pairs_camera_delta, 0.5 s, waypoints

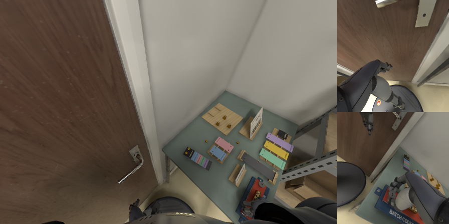R 340 428 492, -3 65 76, -72 -54 43, 16, tips 13 30 124, 23 60 124, 6 64 125, -10 40 59, -21 40 53. L -95 441 545, 29 37 88, 93 13 -35, 96, tips 15 12 123, 21 -106 124, 4 -106 125, -13 -107 122, -28 -104 102. Base. Camera 695, 0 -66 -75

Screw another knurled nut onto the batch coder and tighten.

R: position x=+2 y=-1 z=+2 rotation rx=-0.1 ry=+13.7 rz=+14.9 grip=-16 thumb thumb_x=+7 thumb_y=+30 thumb_z=-11 index index_x=-2 index_y=-9 index_z=-3 middle middle_x=-1 middle_y=-17 middle_z=-8 ring ring_x=-1 ring_y=+1 ring_z=-2 little little_x=+0 little_y=+2 little_z=-2 | L: position x=+1 y=+0 z=+0 | base forward=+0 left=+0 turn_left=+0.0
